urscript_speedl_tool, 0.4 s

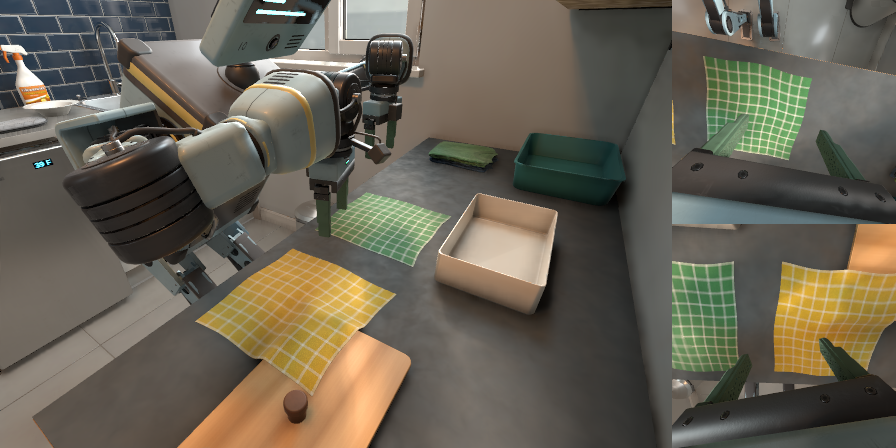R -6 299 530, 0 100 0, -30 0 -95, 94. L 112 270 827, 0 100 0, 59 0 81, 94. Base. Camera 436, 0 51 86, 100 1 0

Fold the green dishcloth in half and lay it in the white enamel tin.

speedl(in_tool([0.014, -0.052, 0.027, 0.00, 0.00, -0.61]), a=5) # right
rq_move(65) # right
speedl(in_tool([-0.025, 0.015, 0.041, 0.00, 0.00, 0.71]), a=5) # left
rq_move(65) # left
set_base([0.000, 0.000, 0.000])
